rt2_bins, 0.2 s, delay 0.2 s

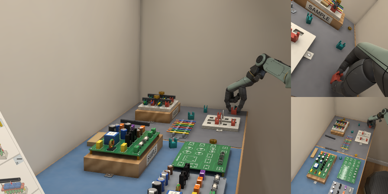R 439 -397 880, 0 0 -100, 99 -16 0, 7, tips 20 38 148, 21 77 150, 8 52 87, -14 49 77. Base. Camera 300 1483 1320, 29 -93 -21, -95 -31 2

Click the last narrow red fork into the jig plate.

0 128 129 136 128 128 116 255 128 128 128 128 128 128 128 128 126 128 128 127 128 128 128
